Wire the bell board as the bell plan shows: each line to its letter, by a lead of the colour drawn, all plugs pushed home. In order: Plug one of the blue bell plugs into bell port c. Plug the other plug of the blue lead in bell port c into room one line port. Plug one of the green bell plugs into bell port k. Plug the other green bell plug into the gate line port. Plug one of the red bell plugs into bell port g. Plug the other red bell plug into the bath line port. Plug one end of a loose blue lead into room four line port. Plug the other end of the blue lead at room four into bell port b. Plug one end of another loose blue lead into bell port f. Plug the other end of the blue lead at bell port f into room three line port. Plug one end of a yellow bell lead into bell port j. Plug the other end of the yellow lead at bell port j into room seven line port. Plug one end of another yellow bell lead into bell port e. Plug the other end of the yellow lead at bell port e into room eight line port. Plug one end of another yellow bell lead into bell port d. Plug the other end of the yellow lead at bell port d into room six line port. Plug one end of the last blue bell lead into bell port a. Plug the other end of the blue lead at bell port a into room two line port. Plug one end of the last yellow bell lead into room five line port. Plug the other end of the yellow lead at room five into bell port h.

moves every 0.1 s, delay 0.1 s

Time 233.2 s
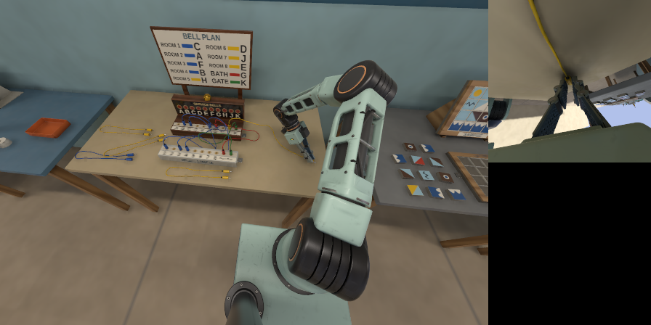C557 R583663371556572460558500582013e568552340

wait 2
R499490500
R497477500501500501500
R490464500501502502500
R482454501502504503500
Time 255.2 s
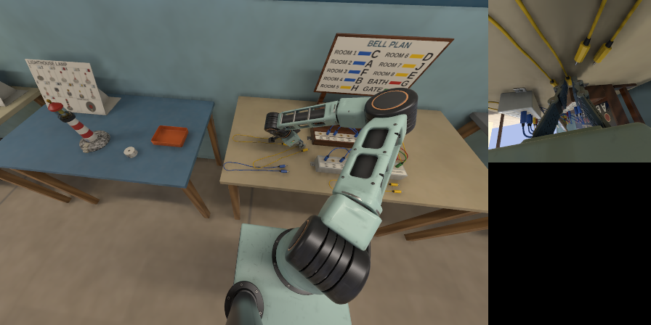C557 R577663393565572522468500595013e588564333

R502462500499500501500e505478488
R504453500499501502500e506472484
R508445501498504505500e508468479
R513443502497507508500e510469475
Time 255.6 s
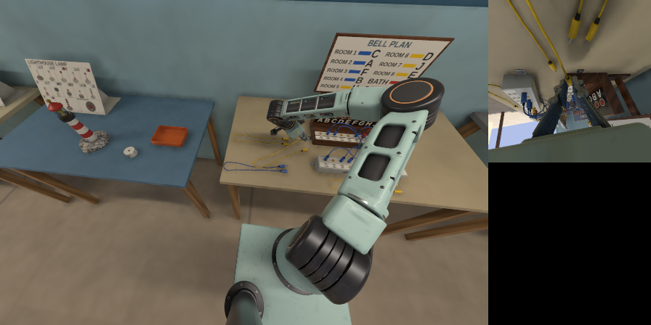C557 R577647393564574522469499595013e591554328

R516450503496511516500e515480474
R518461502495516523500e519493477
R519478501496519527500e521507482
R518493501498520527500e522517486
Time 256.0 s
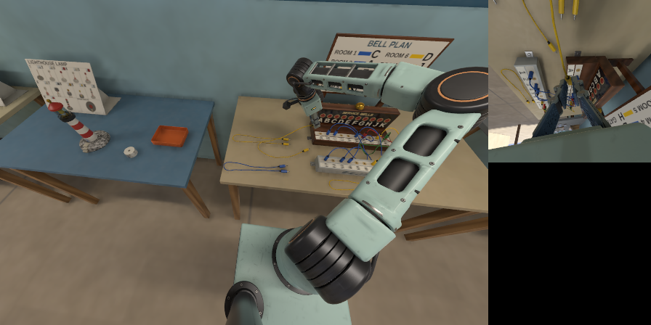C557 R584626394547588508485500599013e597545317

R520500500501522525500
R523501499503523524500
R527502498505525523500
R530502498506526521500
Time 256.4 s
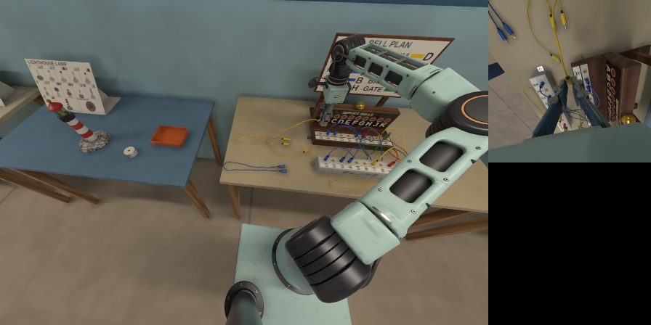C557 R592624394510599499518499598013e607552310

R532501498508527519500
R534500497509528517500
R535501497510529514500
R536501497512530513500e521516457
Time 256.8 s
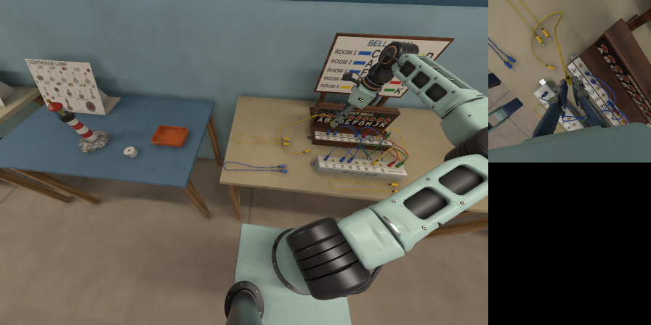C557 R606624393483598512556500583013e617560297

R536501497513530511500e519518453
R536500497514530510500e515514451
R536500497515530508500e511510451
R535501497515529506500e507509452
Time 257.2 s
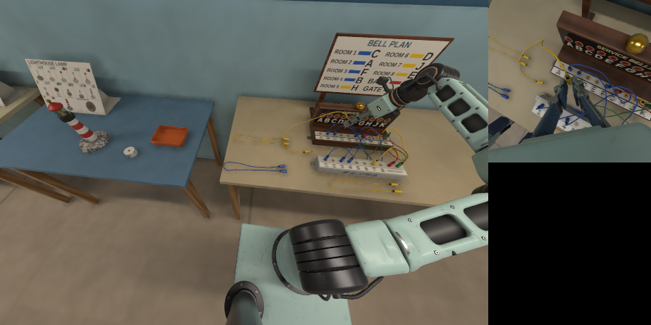C557 R622625392478589539587500549013e625566278

R533507498515529504500e504507456
R527513499514526502500
R517525500512522501500
R508535501510518500500
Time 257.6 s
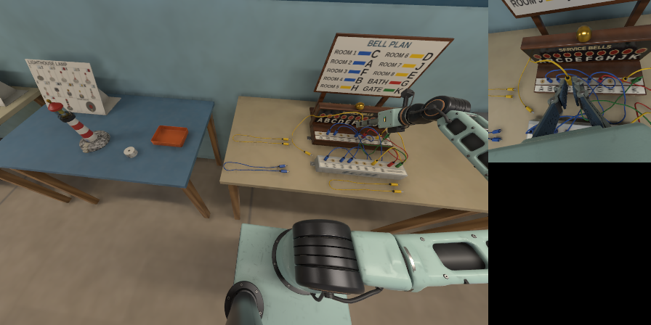C557 R636628391495577564600500508013e627569260

R502535506507512500500
R500527511504507500500e502508510
R501516516
R502506518
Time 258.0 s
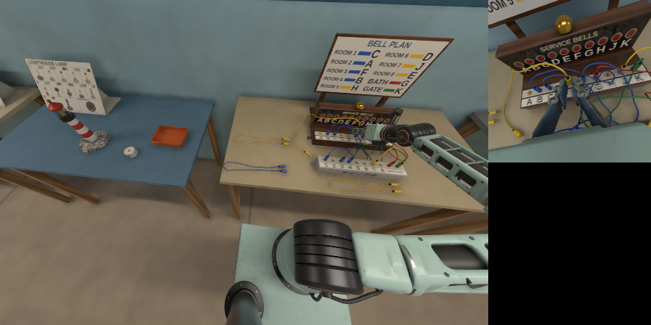C557 R638641393508569572599501489013e628571258

R501501511
hold
hold
R500500500
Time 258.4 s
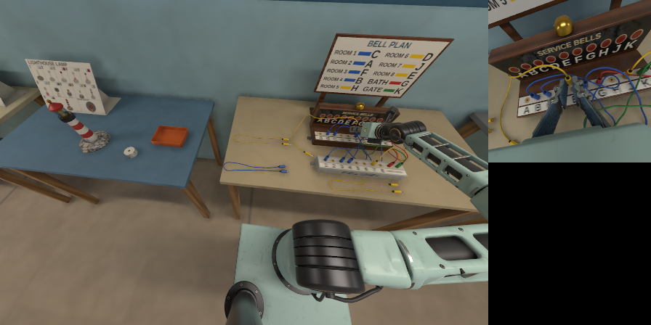C557 R639643398508569572599500488013e628572263

hold
hold
hold
hold
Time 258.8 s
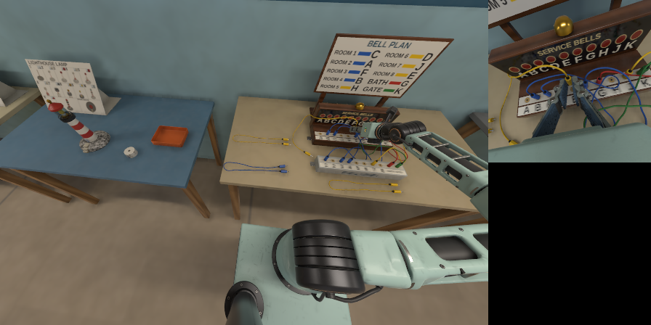C557 R639643398508569572599500488013e628572263

hold
R500504497501501499500
R500508495
R500510496501500500500
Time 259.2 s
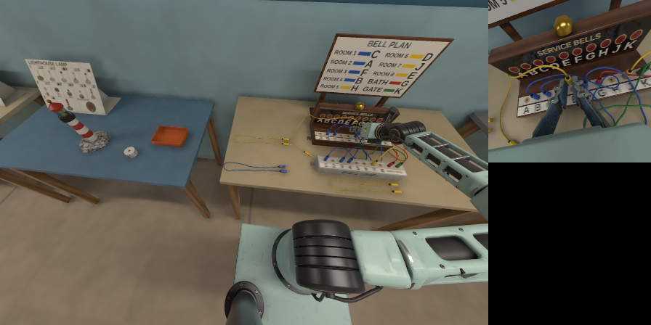C557 R639644398509568572599500487013e628572263

R500510499
R500510501
R500508501
R500506501
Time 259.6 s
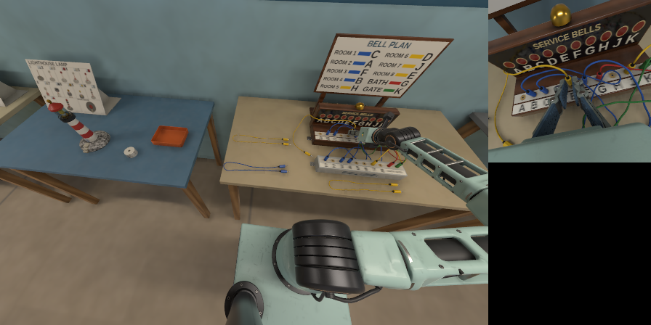C557 R639648397509568573599500488013e628575262

R500504501
R500504500
R501505500
hold
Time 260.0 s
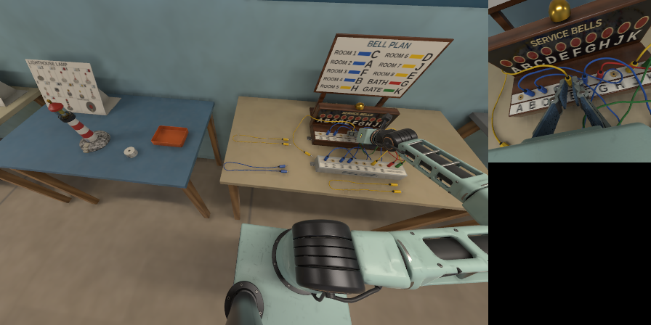C557 R639650397509568573599500488013e628576263

hold
hold
R500506500
R500509499
R500512499
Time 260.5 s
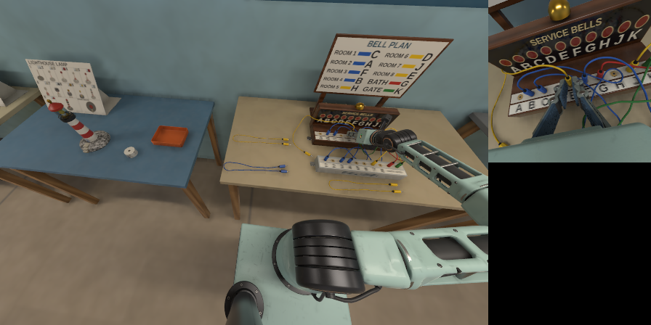C556 R639651397509567573599500488013e628576263

R500513499
hold
hold
R500505499
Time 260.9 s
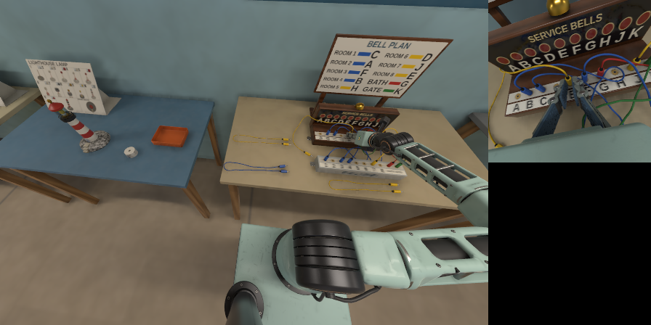C556 R639653398509566574599500488013e629578263

R500503499e500502500
Re500502500
hold
hold
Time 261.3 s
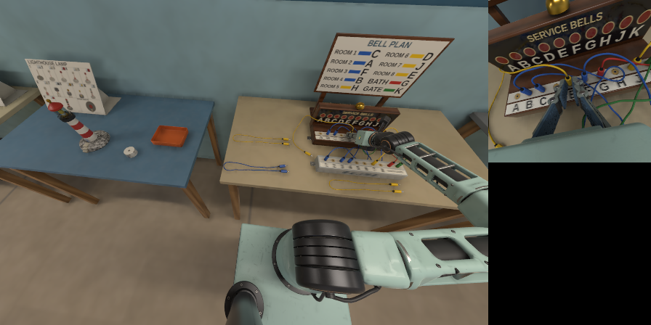C557 R639652397509567574599500488013e628578263

R500503499499500500510
R500503499499500500509
hold
hold
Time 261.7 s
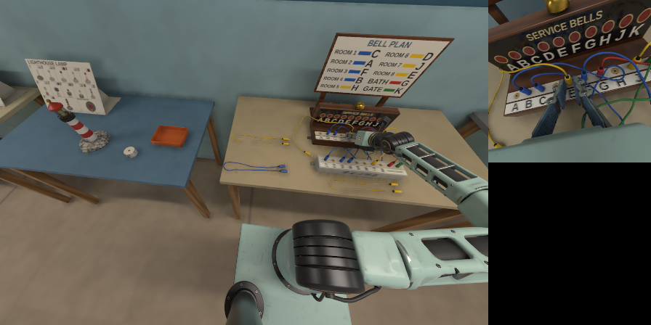C557 R639653397509567573599500488022e628578263

R500500499
R499494492
R498486484
R497475477499499500500
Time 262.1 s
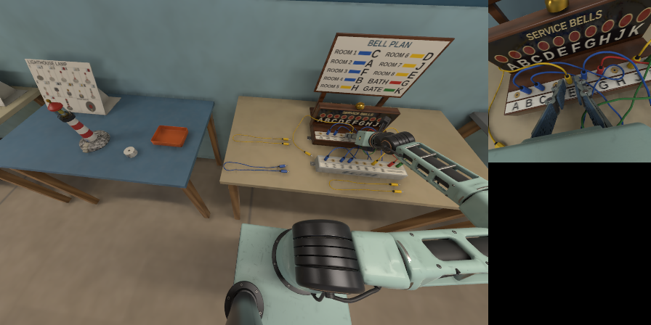C557 R638652395509568573599500488022e628577261

R496468474498498500500e495473475
R495460473493494500500e493471478
R490455471488489501500e492473483
R474464467483483501500e493478490
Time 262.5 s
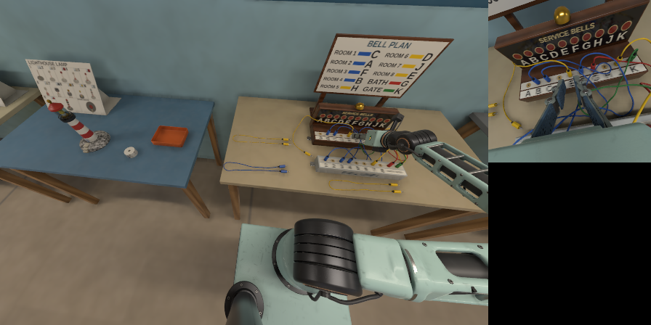C556 R637639385507571570600499491022e626566251

R460479463479480500500e494479499
R453489462478479498500
R450493462477478496500
R450496464476478494500
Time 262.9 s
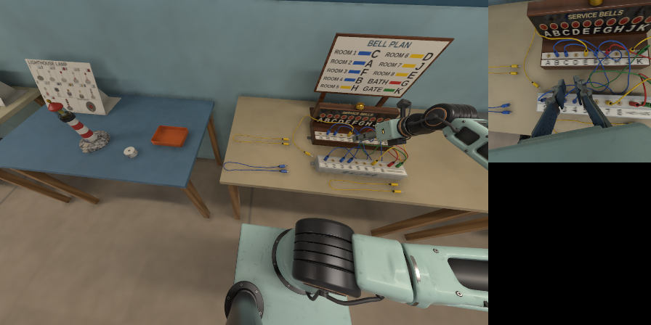C557 R622627369492588548598499518022e623555249

R451497469476479492500
R452497477475479490500
R455498487475480487500e483473561
R462499502476482485500e478481576
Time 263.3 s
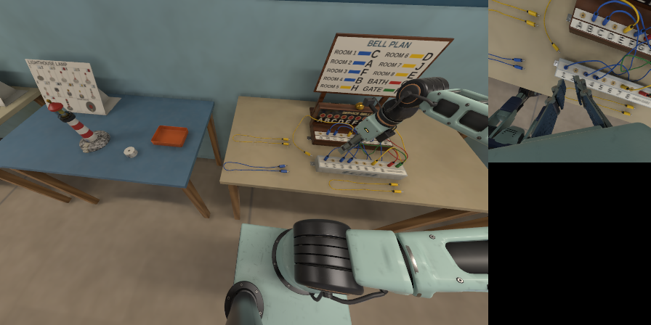C556 R601626356495599512588499548022e617541262

R468499515476484484500e473491588
R475500530478487483500e468506594
R482503542480489482500e460517593
R487510544482490482500e453526586
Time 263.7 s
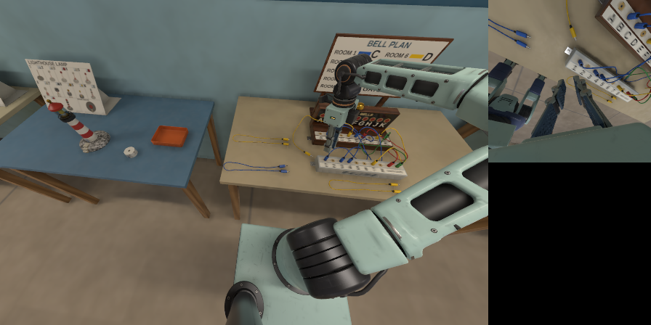C557 R587625361520596479574500568022e606537298

R487521545483491481500e446535580
R489532536487492483500e444530564
R493540522491494488500e451519542
R498538509496496493500e468514524
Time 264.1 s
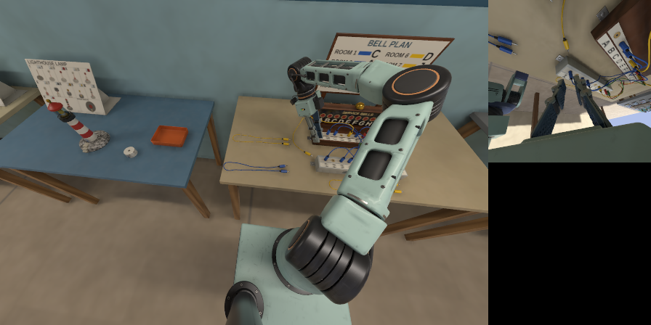C557 R582634379546579460565501576022e584550331

R500532503499498496500e485514513
R501521501500498498500
R501510500
hold
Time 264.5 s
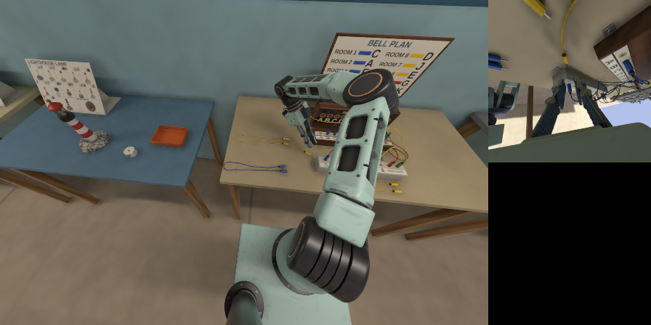C557 R581647382554573458562500579022e574557339

R500500500
hold
hold
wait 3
R500512500500501500500
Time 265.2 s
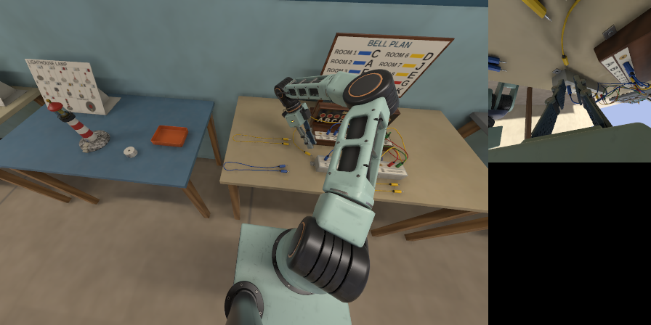C557 R581647382554573458561500579022e575557339

R501523501499502499500
R501527501499502499500
R501524501
R501521500
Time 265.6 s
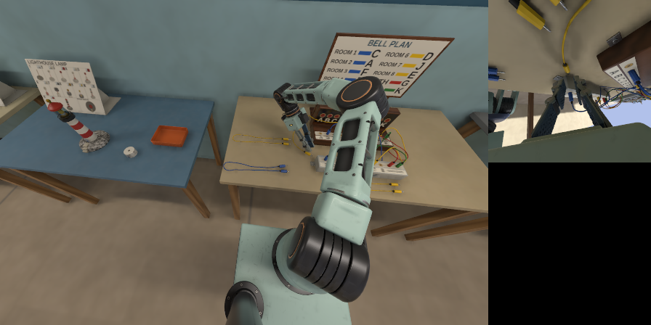C557 R582655382554572456563500578022e573562341

R500518499
R499510500
hold
R500500500
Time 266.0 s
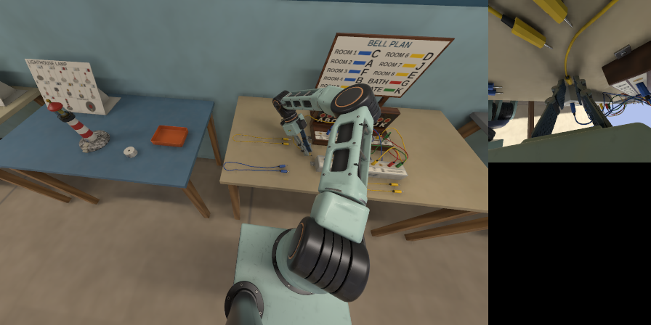C557 R582662382554572456563500578022e573567343

R500500500500500500478
hold
R500500500
hold
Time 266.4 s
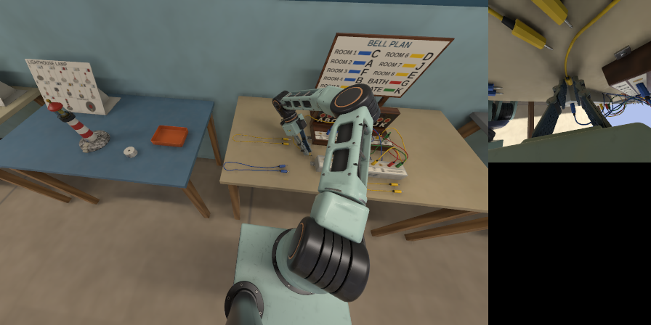C557 R582662382554572456563500578014e573567343

hold
hold
hold
hold
R500489500
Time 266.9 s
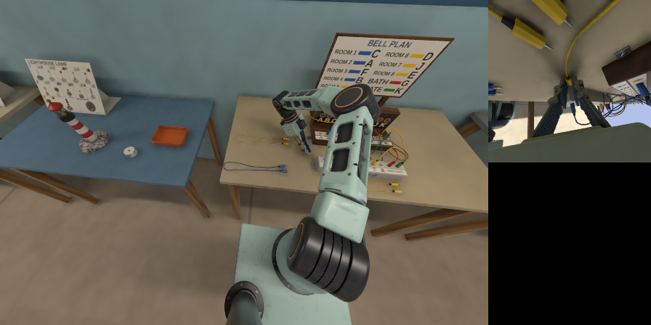C557 R582662382554572457563500578013e573567343

R500477500
R501465499
R503455499501501501500
R508447498502502504500e513465481
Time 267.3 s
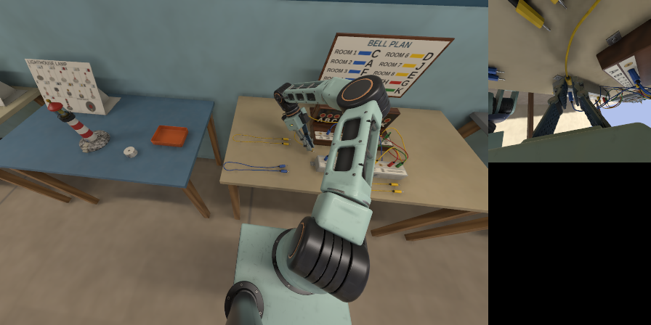C557 R582651382554573457563499578013e573561341

R515444497504503506500e520464474
R528448497509505511500
R540458497514508516500
R550475497518510520500
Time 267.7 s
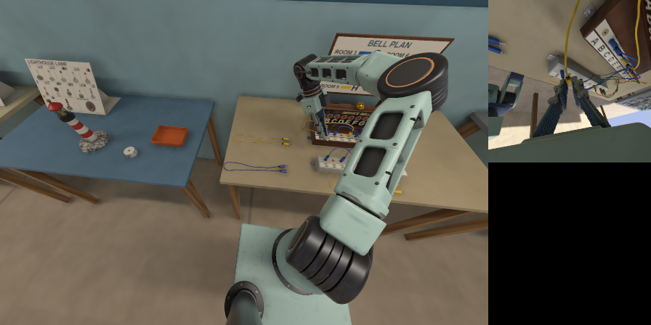C557 R591628381541583463567499574013e582544329

R555490497521511521500
R556499493523513520500
R554501487524515518500
R551501481524516516500e540507427
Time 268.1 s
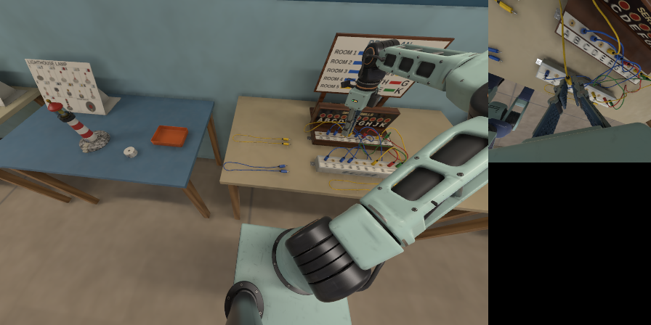C557 R614624378509599489580500560013e602537304

R551501476525518515500e534511422
R550501471525520513500e525512420
R547501467524520510500e516514420
R546502463523521507500e508516419
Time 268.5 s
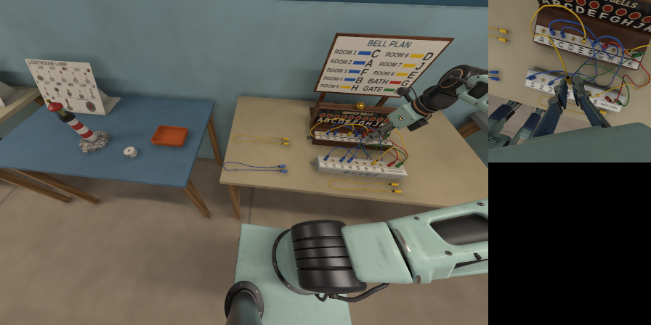C557 R636624367491596526593500536013e617541271

R545503462524522506500
R541507464523521504500
R536513467522520502500
R524527477518517500500
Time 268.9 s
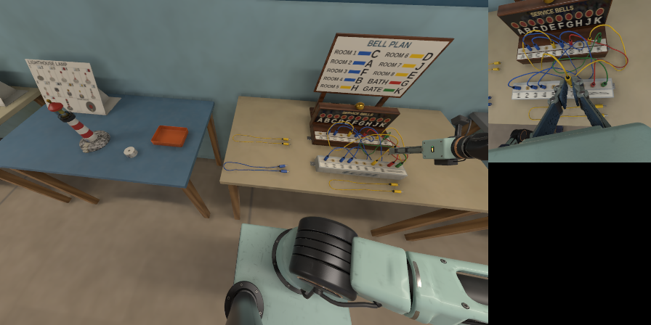C557 R655627351498580560600500504013e618550237

R512538489512512499500
R505537503507507499500
R502529512503503500500
R501519516
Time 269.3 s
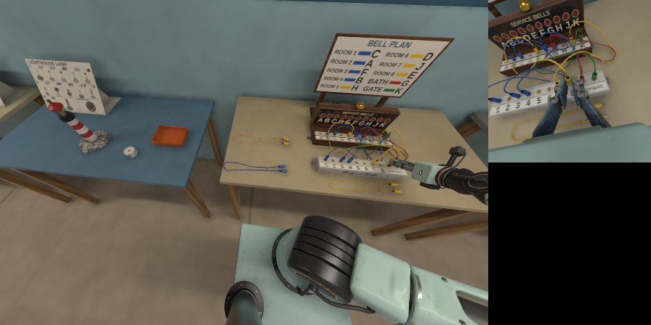C557 R661641348509568572599500488013e617562223

R501513516
R501506510
hold
hold
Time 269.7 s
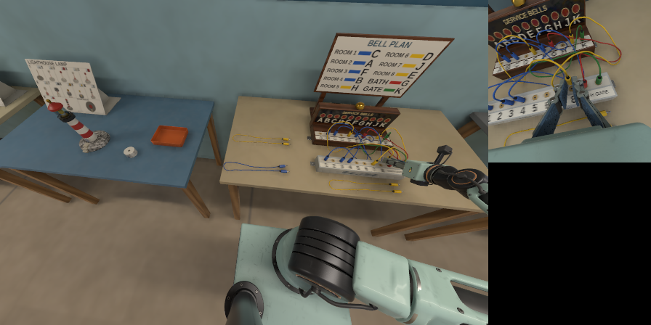C557 R661646353509569572599500488013e620564229

hold
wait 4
R499503497501500500500
R498506494
R498505494
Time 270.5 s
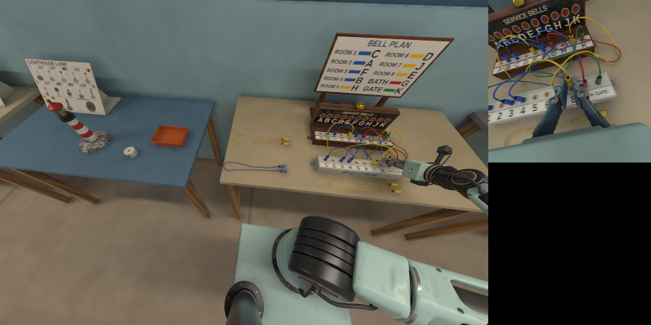C557 R661646353509568572599500488013e620565229

R499504498
R500504500
R500504501
R500504501
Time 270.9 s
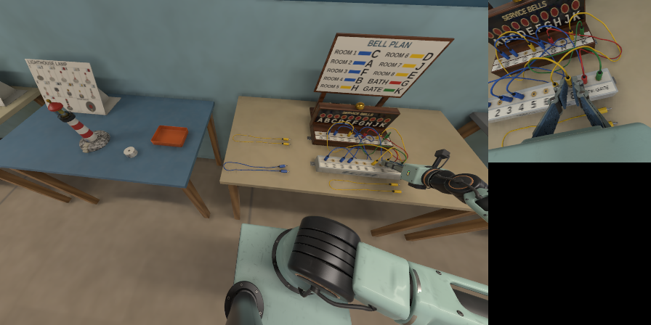C557 R660648351509568573599500488013e620566227

R500504501
R500504501
R500505500
R500504500
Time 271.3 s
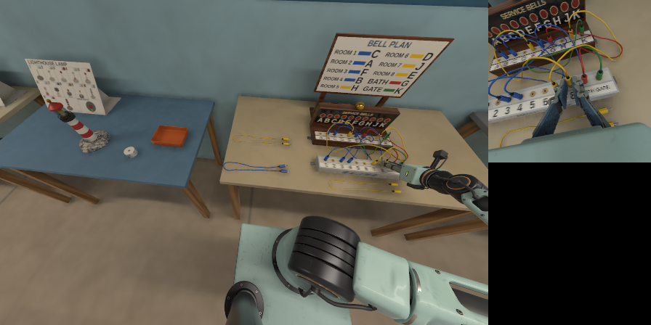C556 R660649352509568573599500488013e621567228

R500504500500501500500
hold
hold
hold
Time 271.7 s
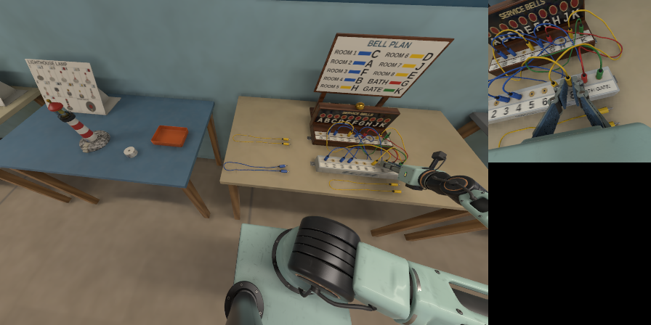C557 R660650352510568573599500487013e620567228

R500503500
R500507500
R500510499
R500513499
